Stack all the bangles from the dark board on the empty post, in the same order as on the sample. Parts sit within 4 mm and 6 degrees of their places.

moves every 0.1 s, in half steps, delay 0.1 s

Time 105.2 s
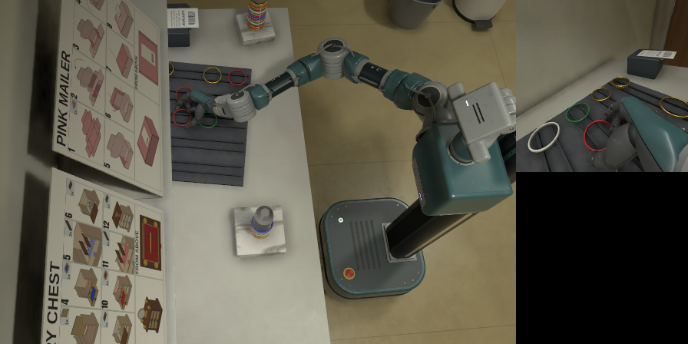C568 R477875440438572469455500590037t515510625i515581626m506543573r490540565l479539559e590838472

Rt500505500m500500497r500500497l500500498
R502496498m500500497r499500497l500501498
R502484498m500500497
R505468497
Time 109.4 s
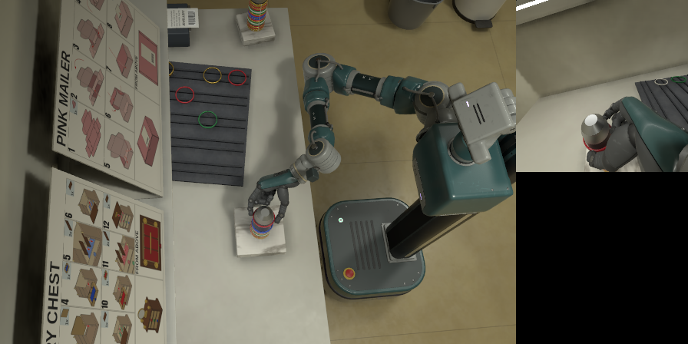C568 R536844351480564426404500527037t515510624i515580625m506543569r490541561l479540555e580838458

R502536498
R502526500
R502516498
R502508498
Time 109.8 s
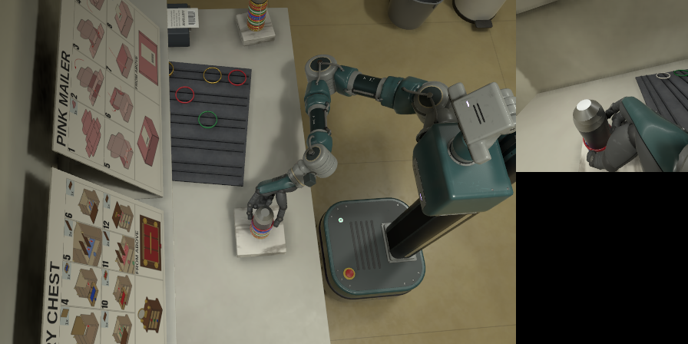C568 R536851351481564426403500526037t515510624i515581625m506543569r490541561l479540555e582842459

hold
hold
Rt499503500i501496500
Ri501497500
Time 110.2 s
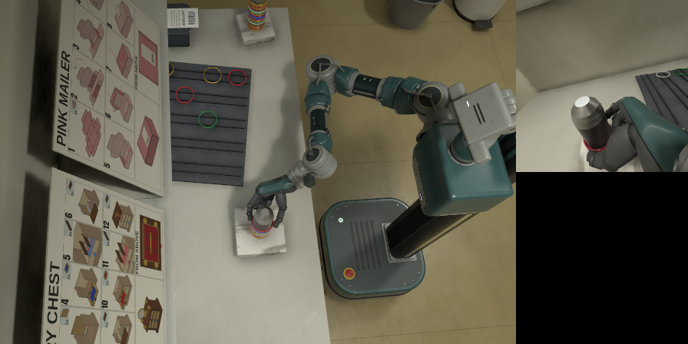C568 R536851351481564426403501526037t515510624i515581625m506543569r490541561l479540555e582842459

R502498500t500501500i500499500
R504498503t501500500i499501500
R505498505t500499500i499501500
R505498507t500498500i500502500
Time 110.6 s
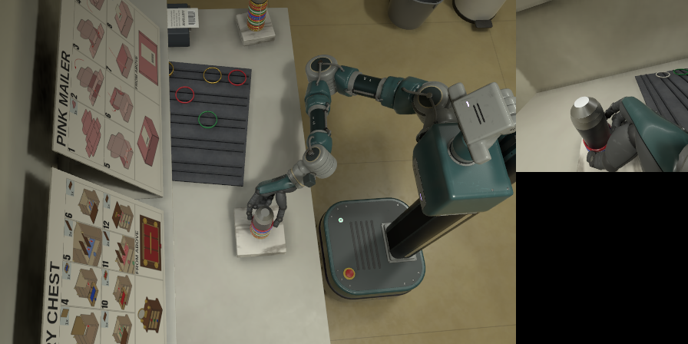C568 R536851352481564426403500526038t515509624i515582625m506543569r490541561l479540555e582842460

R507496516t500497500i500503500
R509492528t500494500i500507500m500500501r500500501l500500501
R511490549t500492500i500509500m500500503r500500502l500500502e527478552
R509488569t500495500m500500504r500499503l500499502e541468571
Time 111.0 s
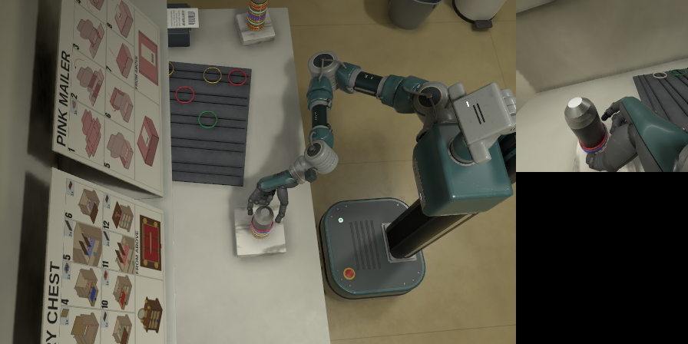C568 R537850358481564426403500526047t515504624i514589625m506543570r490541562l479540556e586840466

R497492589m500500504r500499503l500499502e558462580
R483498599r500500502l500500502e569454587
R472504604r500500502
R466508603l501500501
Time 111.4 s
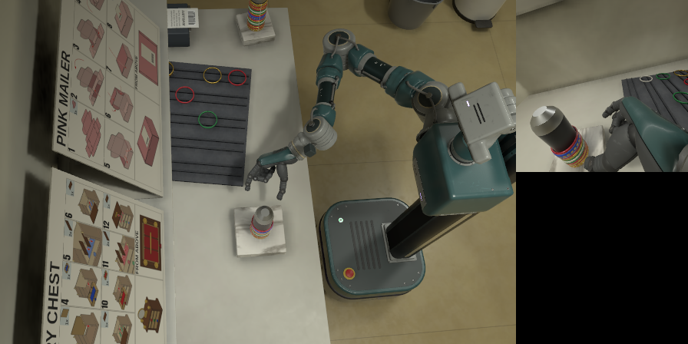C568 R534849379480564426403500526051t515501624i515592625m506543574r490541565l478539559e599830484

R464508603500504500500
R466508603502508500500
R466508603502516498500
R466508601502522498500
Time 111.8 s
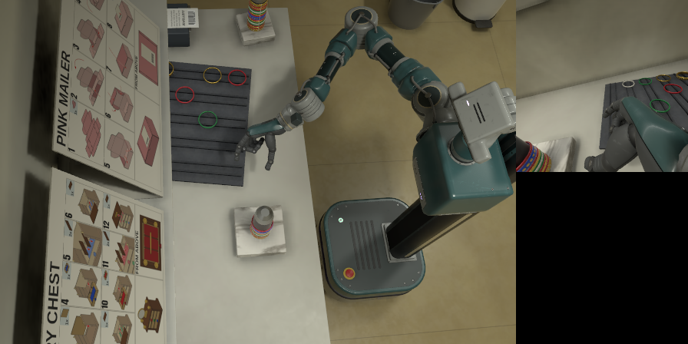C568 R527851399477565427405500530051t515501624i515592625m506543574r490540566l479539559e612823493

R468508602502528498500
R468508602505530497500
R468506600505534497500e524476513
R466506599504536499500
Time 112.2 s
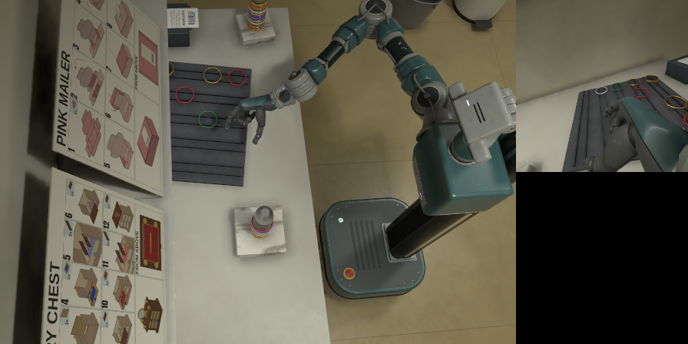C568 R519853422465567434413502549051t515501624i515592625m506543574r490540566l479539559e619818497

R466506601504538499500
R468506600505536497500
R468506600505536497500
R468506600504536499500
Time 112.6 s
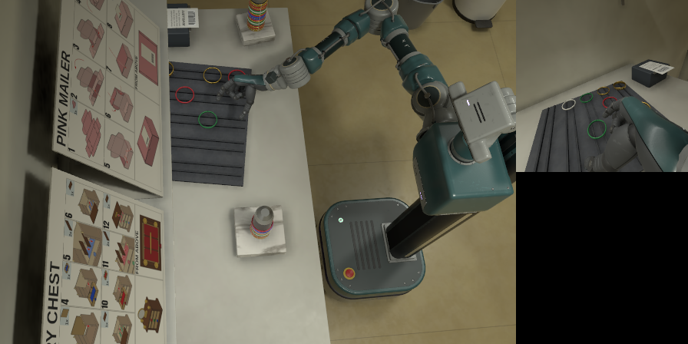C568 R511855444450569448429501570051t515501624i515592625m506543574r490540566l479539559e621816498

R466508599504534499500
R467508597505532497500
R468514592504526499500
R472524582502522498500
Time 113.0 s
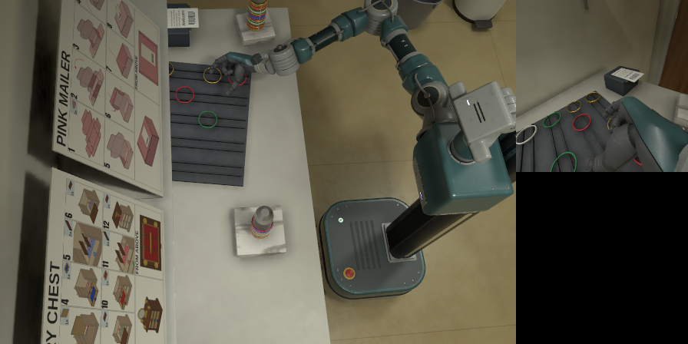C568 R502857469440571464449500586051t515501624i515592625m506543574r490540566l479539559e620818497

R480540559502514498500
R489548535502508500500e487512493
R497542514
R502528502
